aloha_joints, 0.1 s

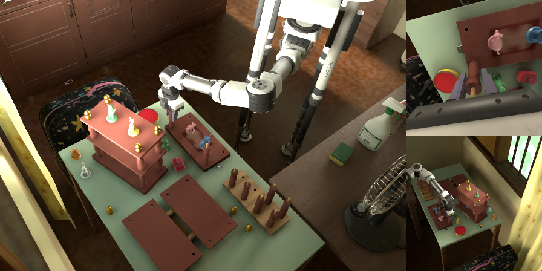R joints 5 96 104 103 -93 -75 -75, 530 -408 101, -1 0 -100, 51 86 0, 33. Torso joints 666. Base. Camera 1466 -3 1276, -59 -17 -79, -33 94 5
[0.083, 1.673, 1.815, 1.790, -1.626, -1.308, -1.317, 0.30, 0.666, 0.000, 0.000, 0.000]

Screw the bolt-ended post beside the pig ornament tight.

[0.082, 1.685, 1.818, 1.795, -1.634, -1.300, -1.815, 0.30, 0.664, 0.000, 0.000, 0.000]
